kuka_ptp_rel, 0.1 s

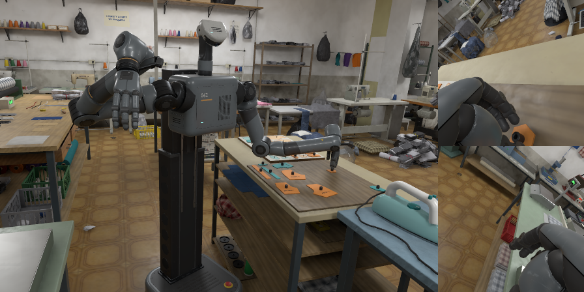R joints -37 69 73 139 77 -103 49, 331 -490 399, 0 0 -100, 82 -57 0, 96, tips 17 -13 122, 29 106 123, 6 107 125, -18 107 121. L joints 9 14 33 90 -29 -97 75, 379 617 42, 0 -1 -100, 38 -92 1, 23, tips 17 -27 124, 25 -67 125, 6 -67 124, -13 -41 67. Torso joints 710. Base. Camera 1131 -904 583, -70 65 -28, 67 74 4

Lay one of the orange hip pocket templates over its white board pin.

R: PTP_REL {A1 -0.01, A2 0.00, A3 -0.05, A4 -0.03, A5 -0.03, A6 0.05, A7 -0.01}
L: PTP_REL {A1 -0.11, A2 -0.17, A3 -0.07, A4 -0.43, A5 -0.05, A6 0.50, A7 0.35}
L: GRIP(15.6)
L: SET_thumb({thumb_x 0.0, thumb_y -1.4, thumb_z 0.0})
L: SET_index({index_x -0.2, index_y 2.1, index_z 0.1})
L: SET_middle({middle_x 0.0, middle_y 2.7, middle_z 0.0})
